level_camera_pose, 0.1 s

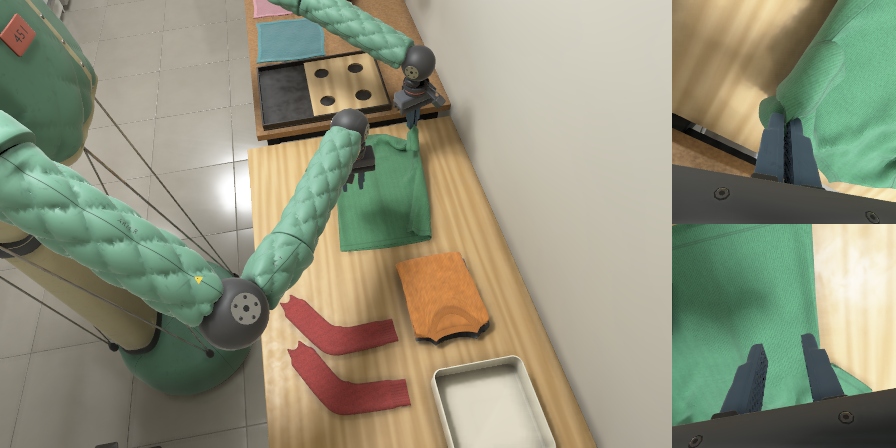R -16 943 753, 0 100 1, -99 0 -15, 32. L 163 963 994, 0 100 0, -89 0 -47, 4. Base. Camera 1073, -5 83 56, 100 6 0
R496736438500600501401500485032 L541741499500600500411500453004 B500500500

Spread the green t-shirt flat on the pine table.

R494738428500600500401500485032 L534744498500600500414500450004
